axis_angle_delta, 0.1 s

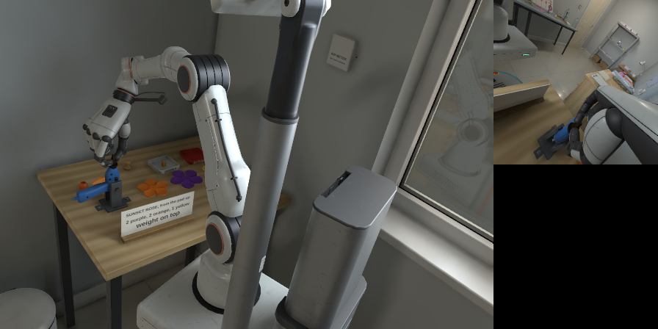R 583 -85 155, 0 0 -100, -18 98 0, 2, tips 25 50 154, 26 82 156, 9 64 89, -14 60 80, -31 60 72. Base. Camera -293 641 859, 42 -75 -50, -81 -56 16

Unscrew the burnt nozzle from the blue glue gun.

position: 0.0 -0.1 0.0; rotation: 0.32 0.34 -0.88 1.1; gripper: 0.4; thumb: 0.0 -0.2 0.0; index: 0.0 0.1 0.0; middle: 0.0 0.0 0.0; ring: 0.0 0.0 0.0; little: 0.1 0.0 0.0
base: 0.0 0.0 0.0
